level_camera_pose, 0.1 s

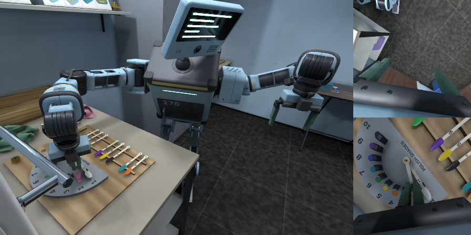R -325 490 462, -10 98 18, 87 -1 50, 7. L 431 317 547, 0 100 0, 98 0 -17, 110. Base. Camera 548, 3 50 87, 100 -7 0
R419623366490598518587499550007 L608579387500600500598500483110 B500500500

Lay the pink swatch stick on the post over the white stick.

R419624366490598518587500550000
